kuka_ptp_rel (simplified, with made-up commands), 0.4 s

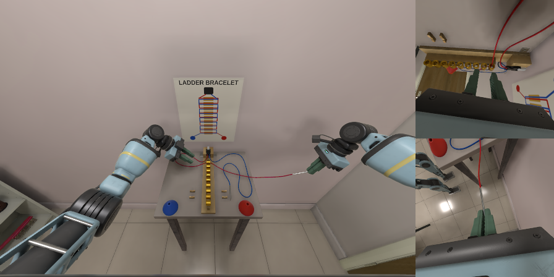R joints 73 61 -58 75 91 -87 -71, 502 -441 137, 0 29 -96, 99 -14 -5, 3. L joints 64 10 -26 56 69 -86 98, 594 83 109, 0 -70 -71, 99 -12 12, 25. Torso joints 488. Base. Head 0 40. Camera 137 0 621, 77 0 -64, 0 -100 0

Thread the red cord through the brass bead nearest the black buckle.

R: PTP_REL {A1 3.33, A2 8.33, A3 -2.12, A4 -2.63, A5 -3.34, A6 -4.04, A7 -6.49}
R: GRIP(0.4)
L: PTP_REL {A1 0.04, A2 0.04, A3 0.02, A4 0.20, A5 0.00, A6 -0.06, A7 0.12}
